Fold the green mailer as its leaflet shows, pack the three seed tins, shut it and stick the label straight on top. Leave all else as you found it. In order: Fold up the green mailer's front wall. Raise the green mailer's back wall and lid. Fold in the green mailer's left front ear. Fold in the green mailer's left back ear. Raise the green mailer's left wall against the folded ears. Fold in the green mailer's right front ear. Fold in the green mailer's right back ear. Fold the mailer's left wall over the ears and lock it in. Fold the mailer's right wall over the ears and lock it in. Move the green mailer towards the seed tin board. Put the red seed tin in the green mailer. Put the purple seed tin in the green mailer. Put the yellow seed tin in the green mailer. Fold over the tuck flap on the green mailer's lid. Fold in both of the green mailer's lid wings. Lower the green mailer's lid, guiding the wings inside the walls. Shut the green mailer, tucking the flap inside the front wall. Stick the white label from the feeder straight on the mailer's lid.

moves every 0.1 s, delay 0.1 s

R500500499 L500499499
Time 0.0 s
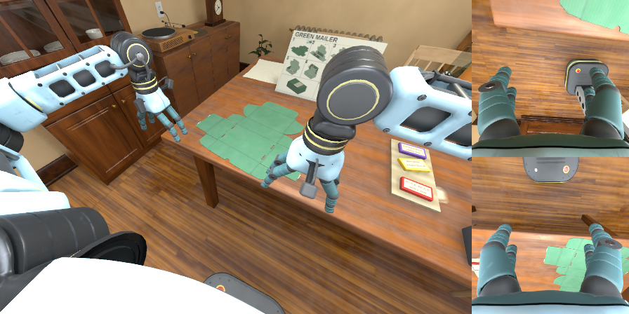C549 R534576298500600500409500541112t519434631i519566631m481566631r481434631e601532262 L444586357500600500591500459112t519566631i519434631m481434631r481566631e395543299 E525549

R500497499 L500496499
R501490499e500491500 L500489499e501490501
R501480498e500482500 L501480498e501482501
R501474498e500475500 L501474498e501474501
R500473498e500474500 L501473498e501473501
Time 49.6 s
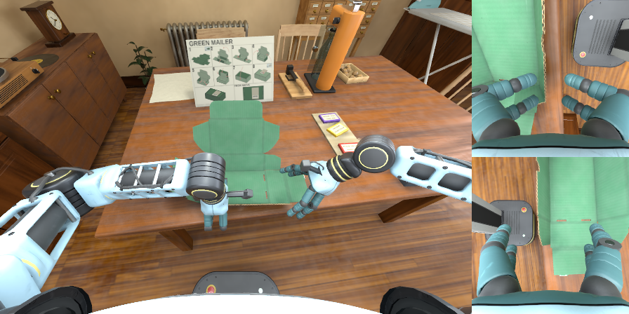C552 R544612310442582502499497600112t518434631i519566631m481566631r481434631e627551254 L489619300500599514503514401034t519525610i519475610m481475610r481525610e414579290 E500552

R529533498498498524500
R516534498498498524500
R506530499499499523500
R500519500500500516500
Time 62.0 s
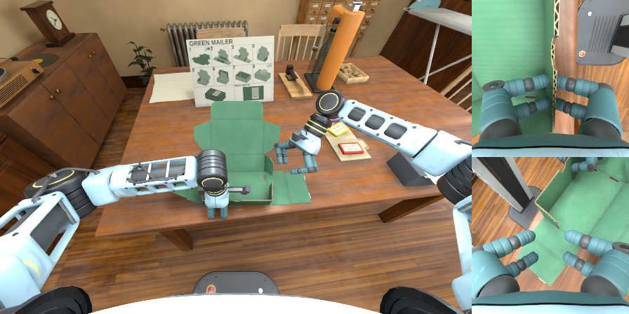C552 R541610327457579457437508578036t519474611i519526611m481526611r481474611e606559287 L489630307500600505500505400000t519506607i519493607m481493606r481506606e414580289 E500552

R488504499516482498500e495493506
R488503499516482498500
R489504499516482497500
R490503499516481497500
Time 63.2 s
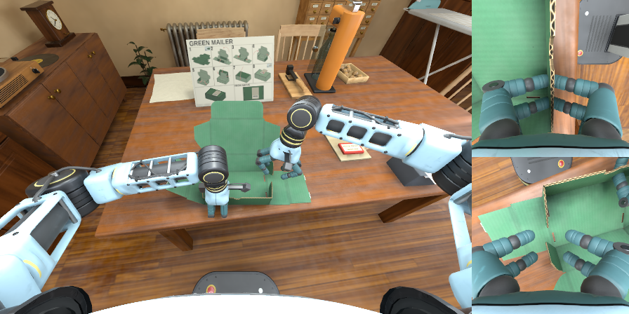C552 R532614327483598489403485518038t519473611i519527611m481526611r481473611e604556290 L489630308500600502499502400000t519505606i519493607m481494606r481506606e414579290 E500552

R496502499510488498500 L499505501499500500500
R498501499505494499500
hold
hold
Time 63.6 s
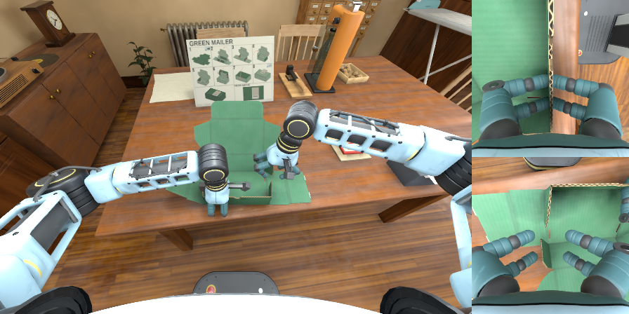C552 R530615327486599500401486500038t519473611i519527611m481526611r481473611e604556290 L489630309500600501499501400000t519505606i519493607m481494606r481506606e415579290 E500552

hold
hold
R500500501
R500501501
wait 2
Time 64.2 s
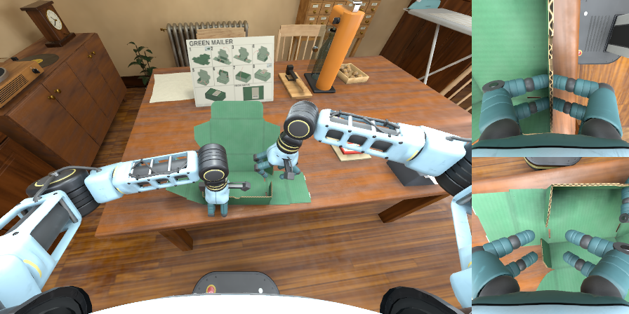C552 R530615327486599500401486500038t519473611i519527611m481526611r481473611e604556290 L489630309500600501499501400000t519505606i519493607m481494606r481506606e415579290 E500552

hold
R500513501
R500526502
R500530502
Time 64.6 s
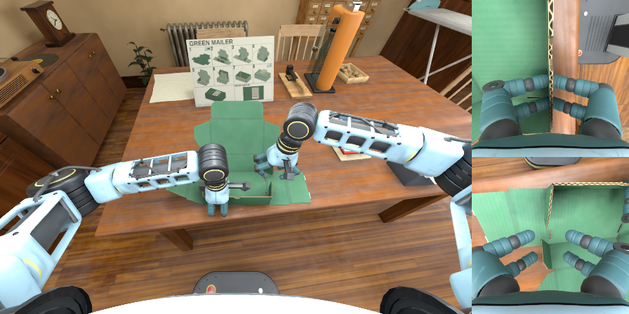C552 R530617327486599500401486500038t519473611i519527611m481526611r481473611e604556290 L489630309500600501499501400000t519505606i519493607m481494606r481506606e415579290 E500552

R500525501e497507501
R500520501
R500517500t500503498i500497498m500497498r500503498
R499512500
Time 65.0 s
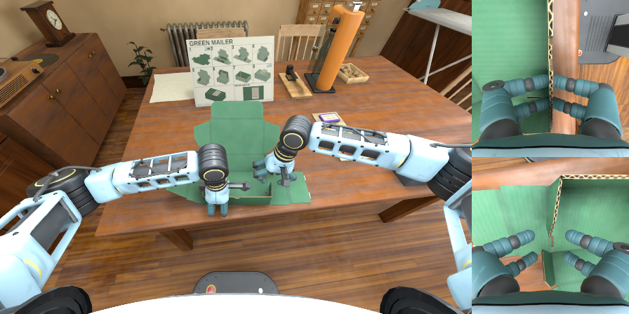C552 R530626328486599500401486500038t519473611i519527611m481526611r481474611e603559290 L489630309500600501499501400000t519505606i519493607m481494606r481506606e415579290 E500552

R498506500t500503498
R497502500t500503499i500496499m500497499r500503499
R496500500t500504500i500495500m500495500r500505500
R496500499t500505500i500495500m500495500r500505500
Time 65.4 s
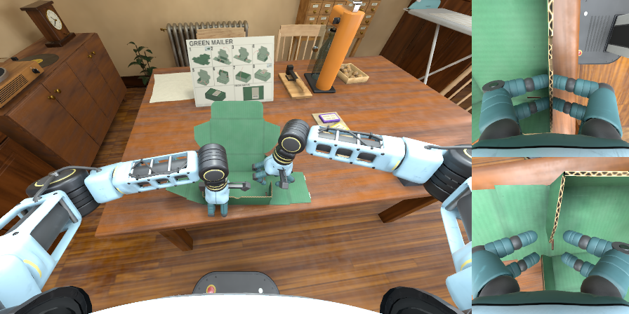C552 R530628328486599500401486500030t519477609i519523609m481523609r481477609e603560290 L489630309500600501499501400000t519505606i519493607m481494606r481506606e415579290 E500552

Rt500505500i500495500m500495500r500505500
R498500500t500505500i500495500m500495500r500505500 Lt500490493i500518484m500517484
Rt500505500i500495500m500495500r500505500
R499500500t500505500i500495500m500495500r500505500
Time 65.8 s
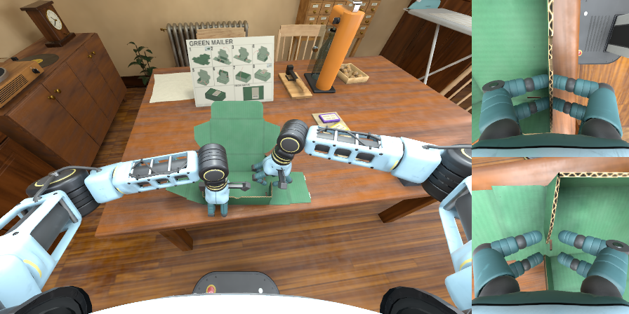C552 R529628328486599500401486500018t519483609i519517609m481517609r481483609e602561291 L489630309500600501499501400000t519505606i519493607m481494606r481506606e415579290 E500552

Rt500505500i500495500m500495500r500505500
Rt500505500i500495500m500495500r500505500
Rt500505500i500495500m500495500r500505500
Rt500505500i500495500m500495500r500505500
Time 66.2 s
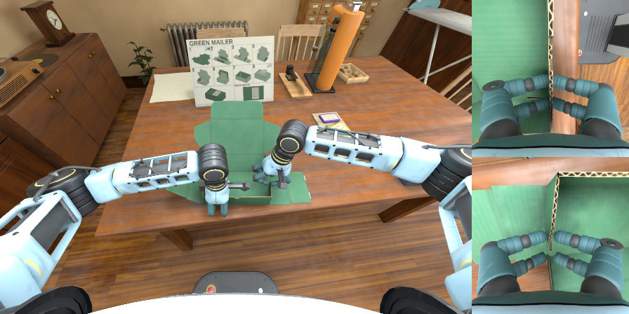C552 R529628328486599500401486500006t519489609i519511609m481511609r481488609e602561291 L489630309500600500499500400000t519505606i519493607m481494606r481506606e415579290 E500552

Rt500505500i500495500m500495500r500505500
Rt500501500i500497500m500495500r500505500
Rt500501499i500498499m500499499r500502499
Rt500502497i500496496m500497497r500504496
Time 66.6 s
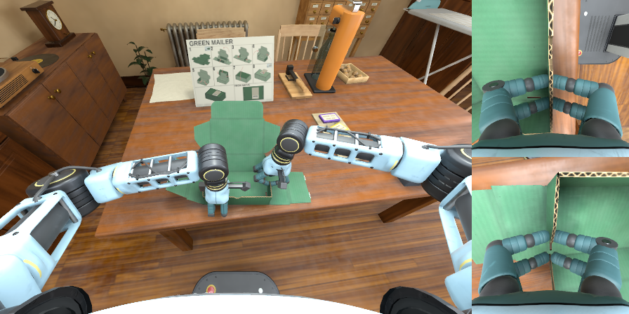C552 R529628328486599500401486500000t519492610i519508610m481507610r481492610e602561291 L489630309500600500499500400000t519505606i519493607m481494606r481506606e415579290 E500552

Rt500504496i500494495m500495495r500505494
R498503496r500505495
R497506493i500495496
R498510490t500503498m500496497r500504497
